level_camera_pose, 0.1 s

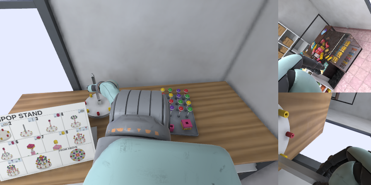R -260 544 620, -15 52 84, -99 -2 -16, 10, tips 13 28 104, 20 50 105, 5 50 105. L -447 113 -336, 0 100 0, 100 0 -9, 81, tips 13 10 103, 18 -89 104, 3 -90 105. Base. Head -85 44. Camera 718, 0 69 72, 100 0 0
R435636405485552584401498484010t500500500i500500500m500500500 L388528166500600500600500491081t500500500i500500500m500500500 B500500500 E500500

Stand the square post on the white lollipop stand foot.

R435638405485551584401498484000t501511497i499494498m500495498
